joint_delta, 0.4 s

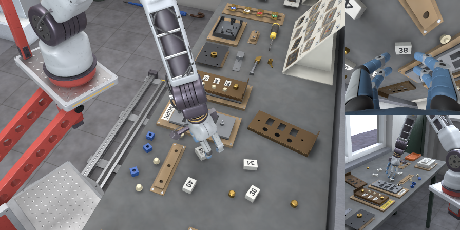R joints 81 39 119 48 21 161, 401 -498 52, 28 -10 -95, 31 95 -1, 51, tips 18 -34 147, 18 33 147, -18 33 147, -18 -33 147. Torso joints 459. Base. Camera -115 -864 830, 49 49 -72, 71 -70 1

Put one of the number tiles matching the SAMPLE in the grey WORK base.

R498517501538488462500t500500500i500500500m500500500r500500500 B500500500
